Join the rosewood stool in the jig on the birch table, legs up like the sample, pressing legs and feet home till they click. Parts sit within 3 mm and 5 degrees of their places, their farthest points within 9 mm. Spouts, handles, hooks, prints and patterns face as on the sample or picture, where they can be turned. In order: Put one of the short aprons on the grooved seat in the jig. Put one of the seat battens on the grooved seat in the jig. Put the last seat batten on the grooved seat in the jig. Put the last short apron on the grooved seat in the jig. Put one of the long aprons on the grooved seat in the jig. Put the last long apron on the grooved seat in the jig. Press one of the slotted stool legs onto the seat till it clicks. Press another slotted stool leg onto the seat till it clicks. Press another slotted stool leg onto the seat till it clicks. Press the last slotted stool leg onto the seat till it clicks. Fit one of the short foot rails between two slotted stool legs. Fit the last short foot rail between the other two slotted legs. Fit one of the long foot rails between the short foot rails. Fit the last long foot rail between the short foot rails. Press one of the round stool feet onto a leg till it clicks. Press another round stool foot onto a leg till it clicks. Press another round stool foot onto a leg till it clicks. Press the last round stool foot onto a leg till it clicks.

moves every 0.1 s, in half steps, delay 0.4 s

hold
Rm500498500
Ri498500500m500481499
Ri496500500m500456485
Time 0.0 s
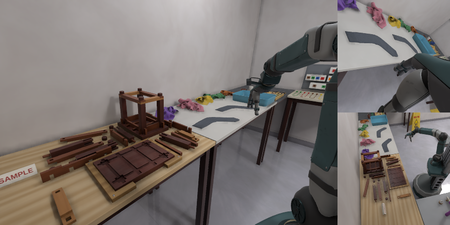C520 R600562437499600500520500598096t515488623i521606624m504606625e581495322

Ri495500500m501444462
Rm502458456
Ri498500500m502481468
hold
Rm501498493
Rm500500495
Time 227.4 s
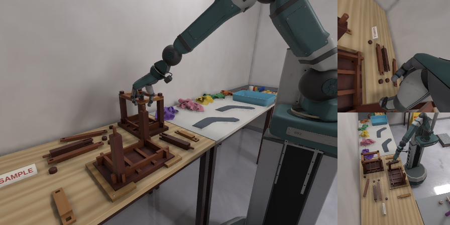C520 R470549423494597523400493501026t515518625i515575625m506543574e572451392

B429500501
B429500501
B432500500
B436500501
B442500501
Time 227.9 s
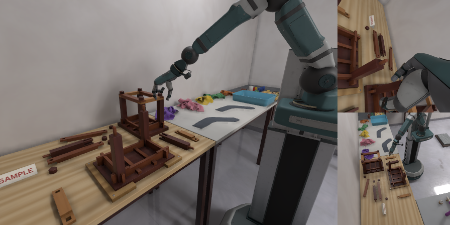C520 R491549449494597523400493501026t515518625i515575625m506543574e592451417

B449500501
B457500500
B467500500
B477500500
B489500500
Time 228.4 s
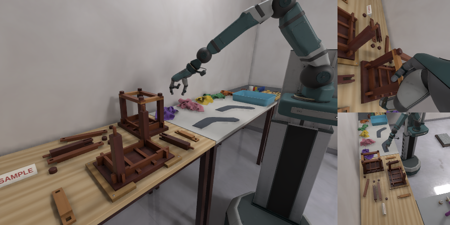C520 R511549475493597523400493501026t515518625i515575625m506543574e613451444

hold
hold
R499508490502496501500 B500500500
R503518483504492500500
R505536465509486501500
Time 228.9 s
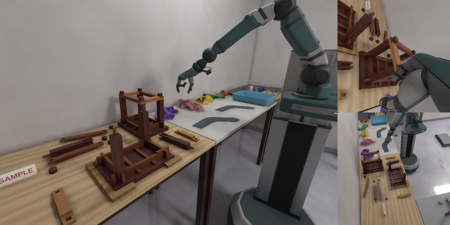C520 R519549485493597523400493500026t515518625i515575625m506543574e622451456

R503552448511478502500
R503562434515472502500
R506568429519468504500
R507570427520466505500
R506568429520466505500
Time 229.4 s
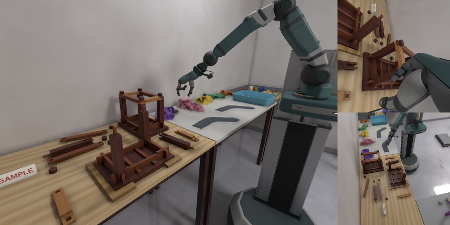C520 R520555480491596526401493493026t515518625i515575625m506543574e621452456

R505566430520468505500
R506566431520468505500
R507568430521468508500
R506568429521468508500
R507572427521468508500
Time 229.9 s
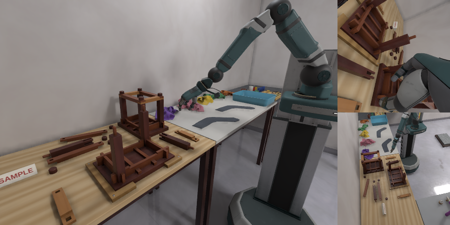C520 R520572463478590538407493464026t515518625i515575625m506543574e614456451

R506574429521468508500
R506576436516472508500
R506570448513478506500
R503554467508486502500
R503536483
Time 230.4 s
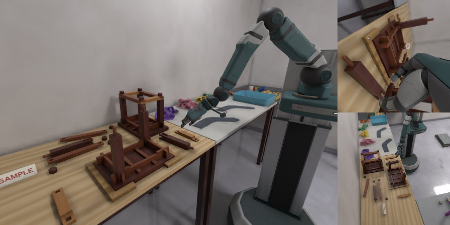C520 R521589446461580546422497438026t515518625i515575625m506543574e604466444

R501518494
hold
hold
hold
R500504500
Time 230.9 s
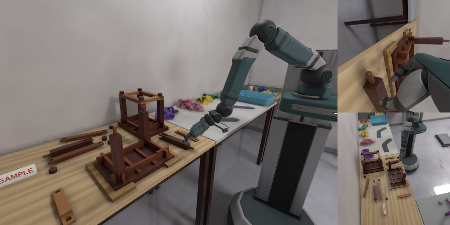C520 R522603437452574547431501428026t515518625i515575625m506543574e595478438

R499510502
R499518502499500502500
R502524501
R502530501
R500530500500500500500
R500524500
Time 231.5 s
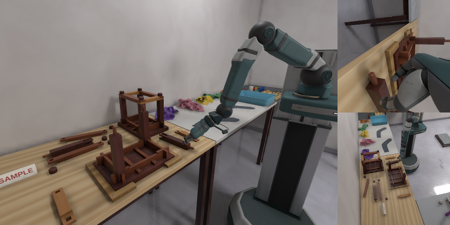C520 R522605437452574547431501428026t515518625i515575625m506543574e595479438

R500514500
R500506500
hold
hold
Rt500505500i500495500
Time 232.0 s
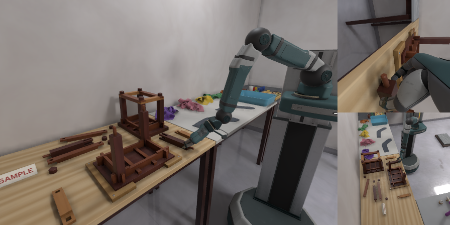C520 R522611437452574547431500428026t515518625i515575625m506543574e592485437

hold
Rt500505500
Rt500505500i500495500
Ri500495500
Rt500503499i500497499
Rt500507498i501493498m500501498
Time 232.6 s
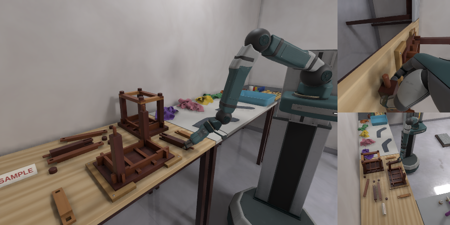C520 R522612437452574547431500428020t515522625i515572625m506543574e591486437

Rt501512497i502488497m501500497
hold
Rt500512497m500500497
Rm500500497
Rm500500497
Ri501489497m500500497
R500496500
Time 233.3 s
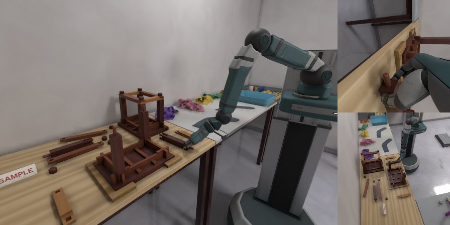C520 R522612437452574547431500428015t516526624i516568625m507543571e591486437

R500490500t501512497m500500497
R500474500
R500458500
R498444503496504500500m500501498
R494434506488512497500
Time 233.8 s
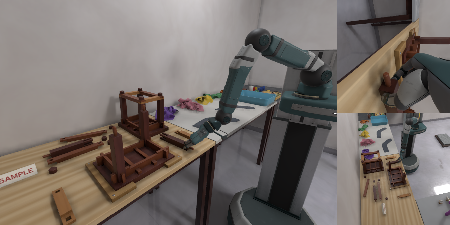C520 R522612437452574547431500428015t516526624i516568625m506543567e591486437

R492434509480518495500
R491442511474524496500
R488450512473526495500
R488456512471526494500
R488458512473528495500
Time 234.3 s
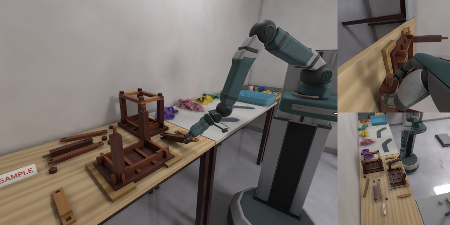C520 R521601437454576545428498431015t516526624i516568625m506544564e596476438

R490460513472528497500
R490462513472528497500
R493464512473528495500
R493466512473526495500
R493466512473526498500
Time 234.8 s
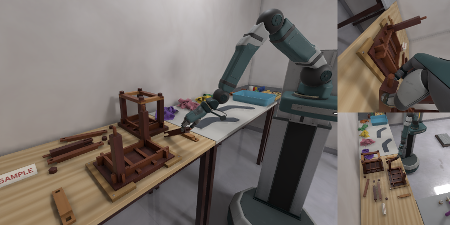C520 R519588439467588534414487450015t516526624i516568625m506544563e603467441

R493466512473528498500
R494466510472528497500
R495466509473528495500
R497466510474528496500
R497466510473528498500
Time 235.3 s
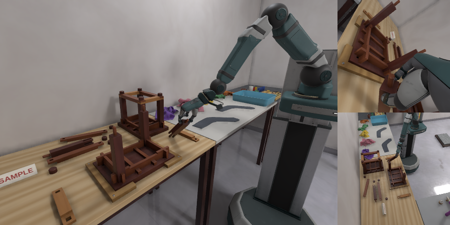C520 R517579442476596517405480477015t516526624i516568625m506544563e607462443

R499466509473528498500
R498464508473528498500
R500464507473528498500
R500462507473528498500
R503460507474528496500
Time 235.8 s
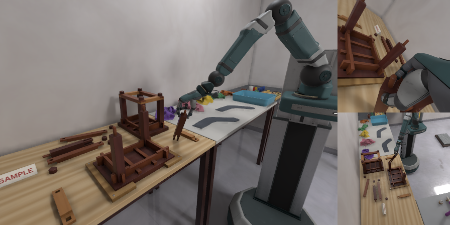C520 R516571443481598498402481506015t516526624i516568625m506544563e612458445

R504456505474528496500
R504456505473526498500
R505458503478524498500
R506460501480520498500
R506466501485516498500
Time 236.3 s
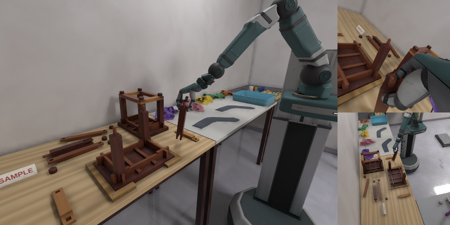C520 R516561444480596478407488534015t516526624i516568625m506544563e617454446

R503474502491510499500
R502486501496506500500
hold
hold
hold
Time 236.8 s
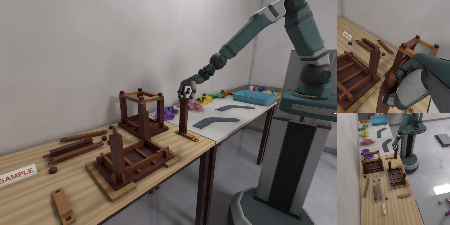C520 R517551444476590465416499554015t516526624i516568625m506544563e624449446

B503500499
B512500496
R499500497500500500500 B525500492
R498500496 B538500487
B549499483
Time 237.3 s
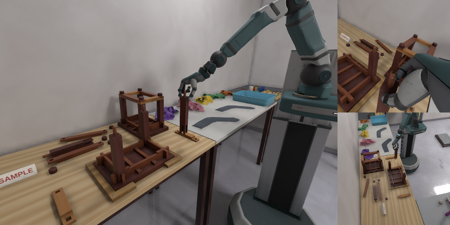C520 R517549444475590463417500556015t516526624i516568625m506544563e625448446

B558499480
B564499480
B567499479
B566499478
R501500503 B563499479
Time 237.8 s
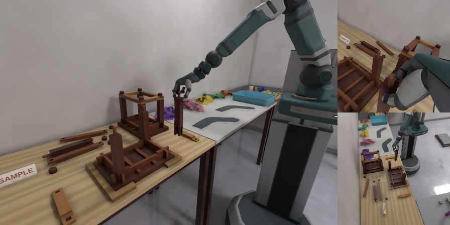C520 R508549438474590464419500558015t516526624i516568625m506544563e615448436

B557499481
R502498501 B548499484
B537499488
B525500493
B512500497
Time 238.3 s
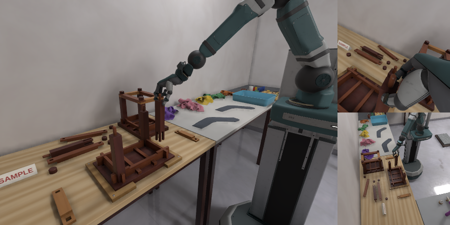C520 R486549425472590466423500564015t516526624i516568625m506544563e593448416

R502498501
hold
hold
hold
R503500499
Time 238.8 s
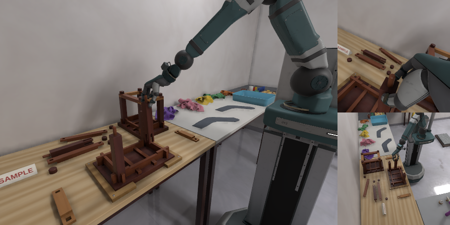C520 R473549419470590467426500567015t516526624i516568625m506544563e580448406

R507498500
R515498498497502501500
R526500495497504501500
R542500493495506501500
R553502490493506500500
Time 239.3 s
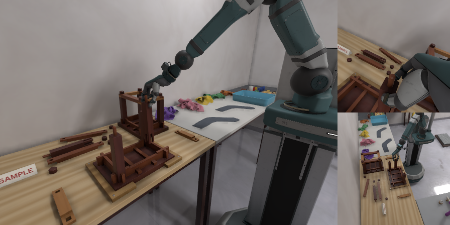C520 R474549419470590467426500567015t516526624i516568625m506544563e581448406

R556506489493508500500
R553510490493506500500
R542510493495506501500
R529510494
R514508497
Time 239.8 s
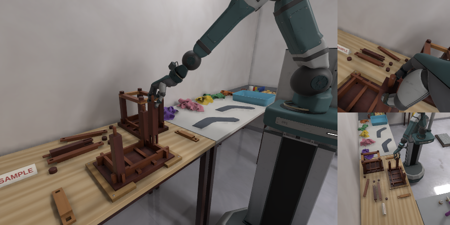C520 R482549418468588465429502570015t516526624i516568625m506544563e586445405

R505506499
R501504498
hold
hold
hold
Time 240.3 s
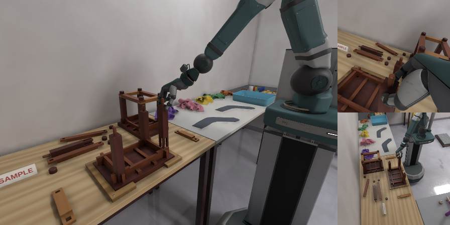C520 R491552416466586463432504573015t516526624i516568625m506544563e591443404

R500500500t502511497i501488497m500501499
hold
R501502498
R499504497
R499504497
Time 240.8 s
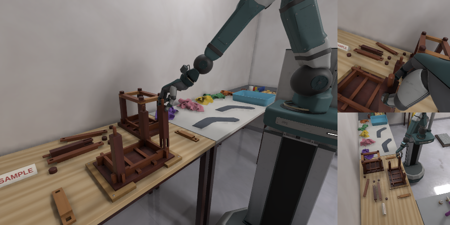C520 R492553416466587463431504573015t516526624i516568625m506544563e590443404

R499502497
R501502498500500500500
R500504500
R500506500
R500508500
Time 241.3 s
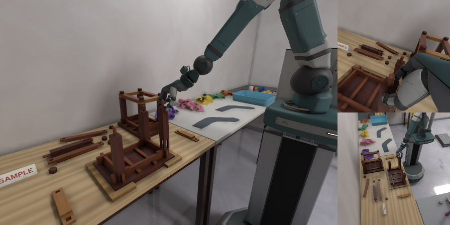C520 R491553415466587463431504573016t516526624i515568625m506545562e590443404

R500508500
R500510500
Rt499511498
hold
hold
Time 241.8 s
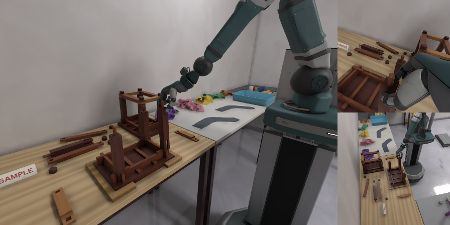C520 R491554415466586463431504573016t517526624i515568625m506545562e589444404

R501502498
R500498500
R500492500
R500490500
R500490500
hold
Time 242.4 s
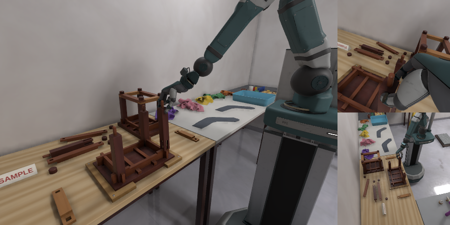C520 R491555415466586463431504573016t517525624i515567625m506545562e589444404

hold
hold
hold
R498500499
R495500497
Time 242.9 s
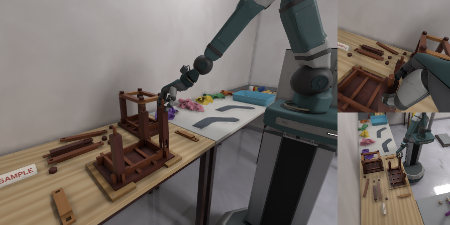C520 R491553415466587463431504573016t516525624i515567625m506545562e590443404

R493498496500498500500
R495498497
R497498498
hold
hold
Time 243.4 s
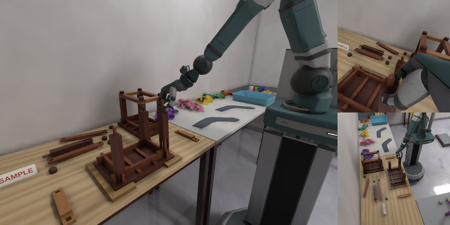C520 R491553415466587463431504572016t516525624i515567625m506545562e589444404

hold
R500500500
hold
R499500497
R499502497
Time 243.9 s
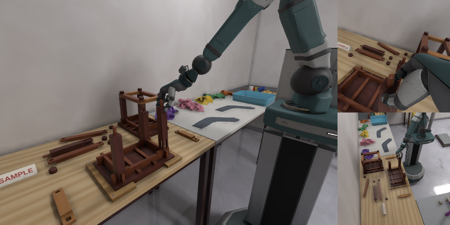C520 R490553414467587463431504572016t516525624i515567625m506545562e589444404

R499502497
hold
R498502499
R500504500
R500508500
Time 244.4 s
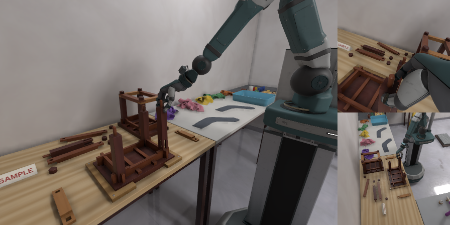C520 R490553414467587463431504572016t516525624i515567625m506545562e589444404

R500508500
R500508500
R501508498t499512497
hold
hold
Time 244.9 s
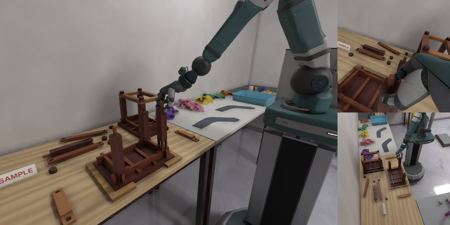C520 R490554414467586463431504572016t516525624i515567625m506545562e588444404

R500508500
hold
R502506501
R502502501
R500496500
R500492500
R500490500
